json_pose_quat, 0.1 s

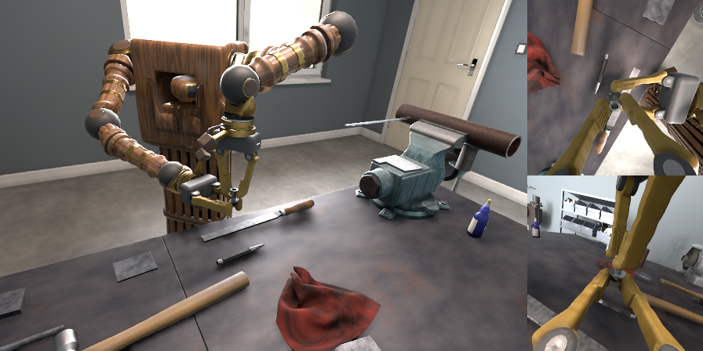R 485 325 99, 40 92 2, 92 -40 2, 15. L 484 331 142, 8 0 -100, -9 -100 -1, 18. Camera 1008 524 457, -87 -22 -45, -27 96 6
{"right": {"position": [0.485, 0.325, 0.099], "rotation": [0.386, -0.580, -0.391, -0.601], "gripper": 0.015}, "left": {"position": [0.484, 0.331, 0.142], "rotation": [0.001, -0.998, 0.047, -0.042], "gripper": 0.018}}

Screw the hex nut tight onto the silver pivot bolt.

{"right": {"position": [0.485, 0.324, 0.098], "rotation": [0.386, -0.580, -0.390, -0.602], "gripper": 0.000}, "left": {"position": [0.484, 0.331, 0.143], "rotation": [0.004, -0.996, 0.081, -0.042], "gripper": 0.015}}
